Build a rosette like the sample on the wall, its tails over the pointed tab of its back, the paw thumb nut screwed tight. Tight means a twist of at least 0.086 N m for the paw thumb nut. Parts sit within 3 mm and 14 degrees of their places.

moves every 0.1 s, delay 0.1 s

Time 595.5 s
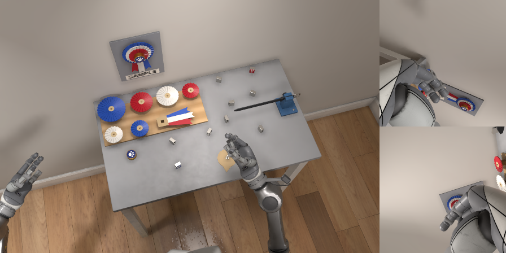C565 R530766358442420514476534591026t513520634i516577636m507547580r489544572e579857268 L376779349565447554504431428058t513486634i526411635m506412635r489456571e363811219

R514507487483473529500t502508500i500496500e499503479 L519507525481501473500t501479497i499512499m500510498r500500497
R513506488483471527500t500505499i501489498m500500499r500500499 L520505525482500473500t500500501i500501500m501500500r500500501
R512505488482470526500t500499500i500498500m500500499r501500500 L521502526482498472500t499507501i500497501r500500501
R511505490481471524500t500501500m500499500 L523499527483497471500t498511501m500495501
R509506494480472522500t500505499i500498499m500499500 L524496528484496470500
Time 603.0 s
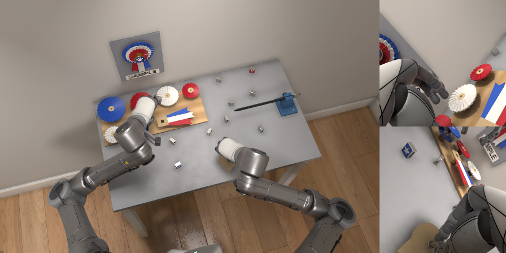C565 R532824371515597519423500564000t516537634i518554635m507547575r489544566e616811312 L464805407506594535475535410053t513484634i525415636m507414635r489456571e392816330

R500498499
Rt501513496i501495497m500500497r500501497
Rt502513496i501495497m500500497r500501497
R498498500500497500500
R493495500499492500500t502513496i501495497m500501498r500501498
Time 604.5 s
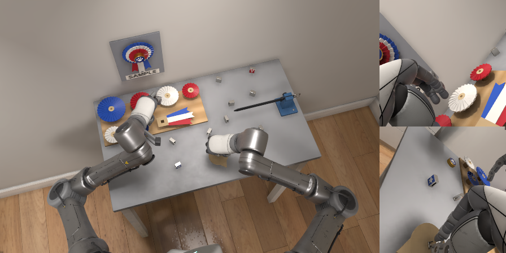C565 R522821372502598520401500511000t516537634i518554635m507548569r489546560e615801320 L464805407506594535475535410053t513484634i525415636m507414635r489456571e392816330

R490500500500483501500
R490500500501483501500
R491501500501482501500
R491501500501482500500
R491503501502483500500
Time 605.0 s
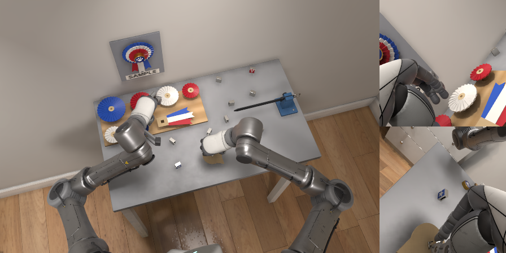C565 R516821373494598521403499477000t516537634i518554635m507548569r489546560e611798325 L464805407506594535475535410053t513484634i525415636m507414635r489456571e392816330

R492504500502483500500i501496498m500501499r500501500
R494507500502485500500
R496512500501490500500
R497511499
R500504499500499500500
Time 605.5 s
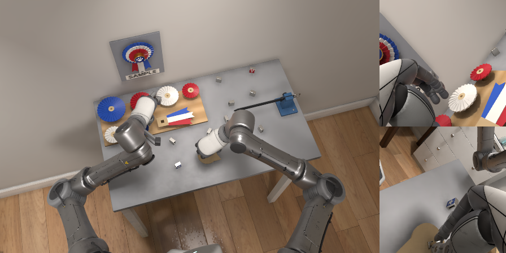C565 R512825374488597521413500451000t516537634i518554635m507549568r489547560e606798329 L464805407506594535475535410053t513484634i525415636m507414635r489456571e392816330

R501500499
hold
hold
Le496495501
Le486484503
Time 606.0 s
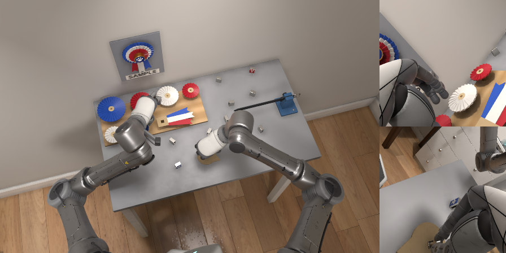C565 R511826374487597521414500450000t516537634i518554635m507549568r489547560e605799329 L464805407506594535475535410053t513484634i525415636m507414635r489456571e392816330

Le480475504
Le481474503
hold
L500499498
hold
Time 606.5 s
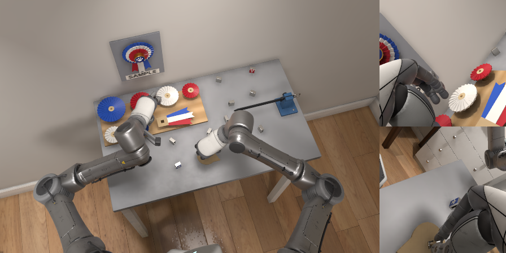C565 R511826374488597521414500450000t516537634i518554635m507549568r489547560e605799329 L464805407506594535476535410053t513484634i525415636m507414635r489456571e384806331

Rt503514496i500496498
hold
Rt503512496i500497498 L501499499
Rt501505499i500499500 L504497499497497499500
R500499499t500499500i500501500 L508494499494493498500
R500492499 L512494498492490498500
R501482499t500499500i500501500 L513497498491488499500
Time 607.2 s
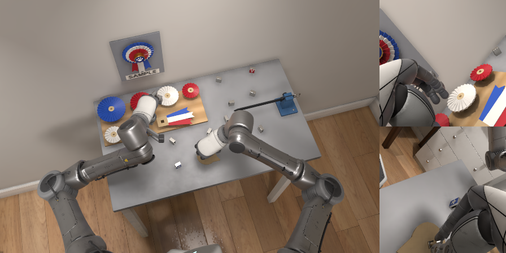C565 R511826374488597521414500450000t516536635i518555635m507549568r489547560e605799329 L466803407506595530483530406053t513484634i525415636m507414635r489456571e387806334

R503471499501502500500 L511501498491487499500
R505464499501505500500t500499499i499505501 L510505499491487500500e524496516
R514462499500510501500t500496499i499511502m500499502r500499502 L507507499491487500500
R526463499501515501500t499492499i498518500m500499506r500497506 L505508500491487500500
R537471499501518501500t498490500i498521500r500497507 L504510500490487501500e517494511
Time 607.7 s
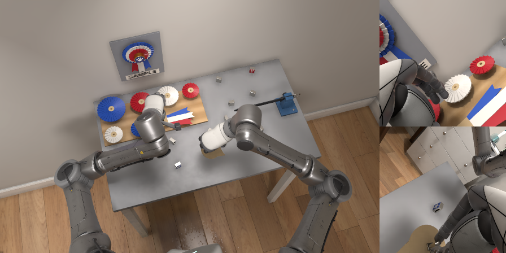C565 R516809374490597523408500460005t515532634i518557636m507549569r489546561e609791330 L471806406503599513507513401053t513484634i525415636m507414635r489456571e400804343

R544481500501518501500t498491500i498517499m500500506r500498507 L503510500491487501500e511488511
R548490501502517501500t499496500i499507499m500501504r500499505 L502511500493490501500e506489508
R548496501502517501500t500499500m500500502r500500504 L501511500495493501500e503493504
R548498500502518501500t500502500i500497500m500500502e530502464 L499507499e503496502
R547499500502517501500t500503500m500500502
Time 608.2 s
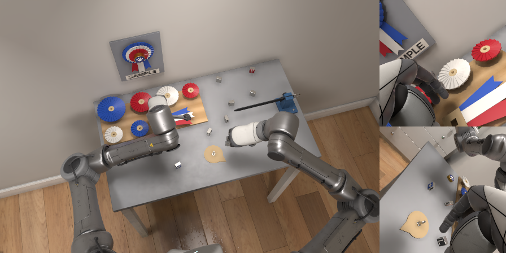C565 R542802375496596529400498493023t514523634i516575635m507548576r489543570e627786315 L472813406500600500526500403053t513484634i525415636m507414635r489456571e406800347

R543501500503515501500t500503500m500500502 L499500499500500500500
R537503500503512501500t500503500m500500502
R527506500501508501500t500503500
R517508500500504500500
R508505500m500499501
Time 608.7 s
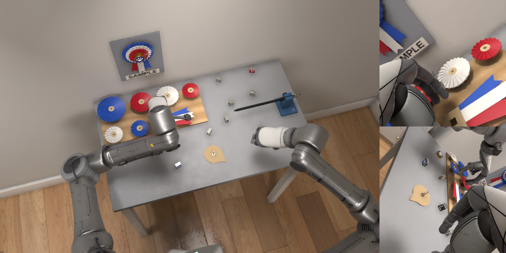C565 R562804375501595533401495516018t515527634i516574636m507548579r489544571e639786297 L472813406500600500526500403053t513484634i525415636m507414635r489456571e405800347

hold
R500500499m500499501
hold
hold
L499505499e495498499
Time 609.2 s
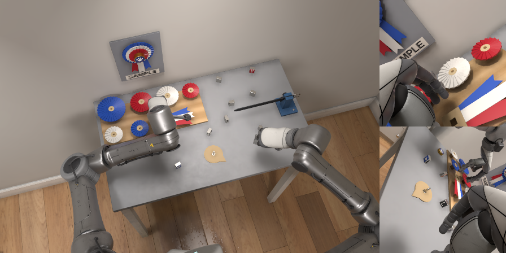C565 R564805375501595533401496516016t515528634i516574636m507547580r489544571e640787295 L472813406500600500526500403053t513484634i525415636m507414635r489456571e406800347

L498511499e490493499
L497514499500501500500e490497497
L497515499e494504496
L499513499
L499509499
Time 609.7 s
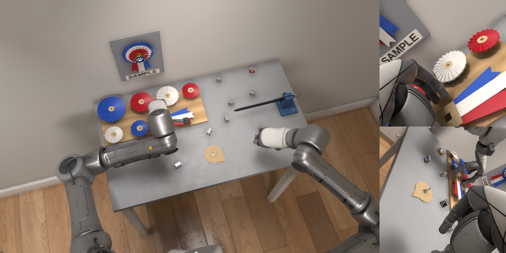C565 R563805375501595533401496516016t515528634i516574636m507547580r489544571e640787295 L471820406499600500525500403053t513484634i525415636m507414635r489456571e402799346

L499505499
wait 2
Lt500498500i500502499m500501500
Lt501495500i500505499m500504500
Lt501495500i500505500m500508500
Lt501496500i500504500m500510500
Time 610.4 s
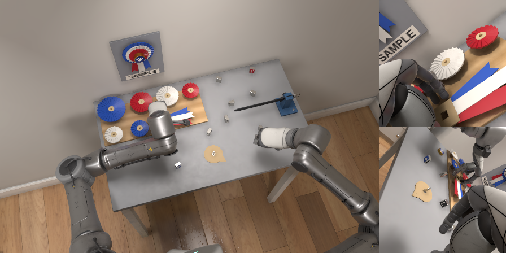C565 R563805375501595533401496516016t515528634i516574636m507547580r489544571e640787295 L471822406500600500525500403050t513482634i525417635m507415635r489456571e401801345

Lt501496500i500504500m500505500
Li500505500m500504500
Lt501497500
Li500499500
Lt500496499i500499499m500502499r500500497
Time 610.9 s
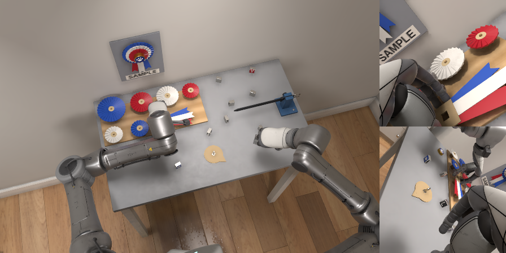C565 R563805375501595533401496516016t515528634i516574636m507547580r489544571e640787295 L471822406500600500525500403038t514478634i526423635m507424635r489456571e401801345

L500497499t500494499i500501499m500504499
L500494499t500495499i500503500r500500497
L500489499r500500497
L499486499r500500497e499487505
L499489499r500499497e497486504
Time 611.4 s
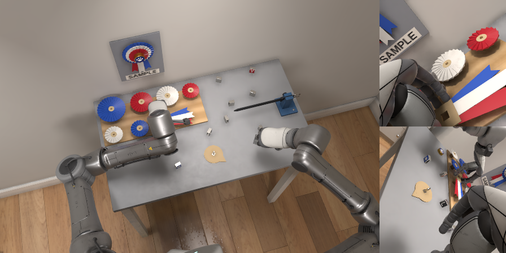C565 R563805376501595533401496516016t515528634i516574636m507547580r489544571e640787295 L471820406500600500525500403037t514477634i526423635m507424635r489456567e402800346

hold
hold
hold
L504491496500502500500e499489504
L511485492500504500500e499478508
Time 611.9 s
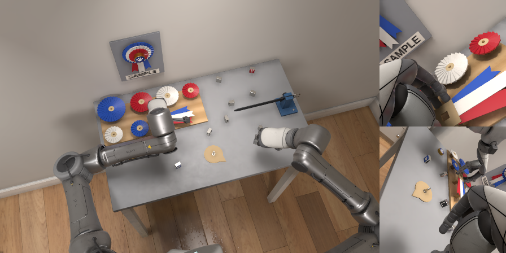C565 R563805375501595533401496516016t515528634i516574636m507547580r489544571e640786295 L471817406500600500525500403037t514477634i526423635m507425635r489455565e401796347

L521485486500509500500e498472509
L528489481500515500500e503479508
L532494478500518500500e508491506
L534497477500519500500
L534498477500519499500
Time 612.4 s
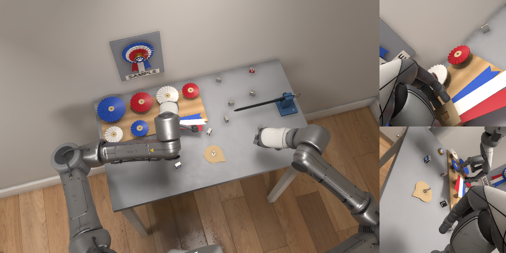C565 R563805375501595533401496516016t515528634i516574636m507547580r489544571e640786295 L483811398499600501504501400037t514477634i526423635m507425635r489455565e402786351

L533499478499519499500
L534499477499519500500
L534499477500518500500
L534499477500518500500
L533500478500518500500e515499505
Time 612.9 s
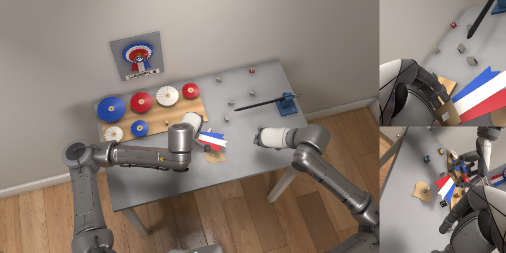C565 R564805375501595533401496516016t515528634i516574636m507547580r489544571e640786295 L503811386498600501469500405037t514477634i526423635m507425635r489455565e411787354

L531502479500517499500
L529504480500515499500
L520507486500509499500
L510510492
L503507496499501499500
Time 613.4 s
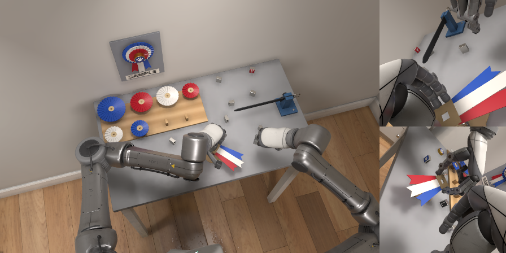C565 R564805375501595533401496516016t515528634i516574636m507547580r489544571e640786295 L519813376498600501444500417037t514477634i526423635m507425635r489455565e420787356

L500502498
hold
hold
L499503499
L498506499
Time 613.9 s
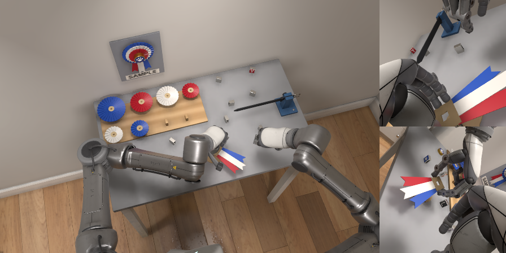C565 R564805375501595533401496516016t515528634i516574636m507547580r489544571e640786295 L520816375499600500443500418037t514477634i526423635m507425635r489455565e420789356

L498509500
L498511500
L498513500
L499514500
L499514499
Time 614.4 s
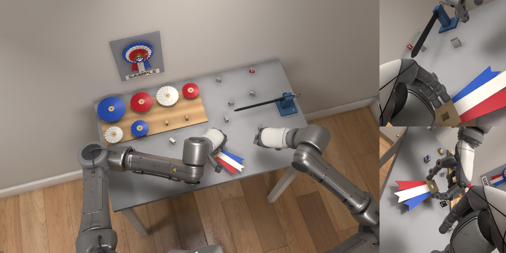C565 R564805375501595533401496516016t515528634i516574636m507547580r489544571e640786295 L520822375499600500443500418037t514477634i526424635m507425635r489455565e419793354

L499512499
L499509499
L499506499
L499503499
hold
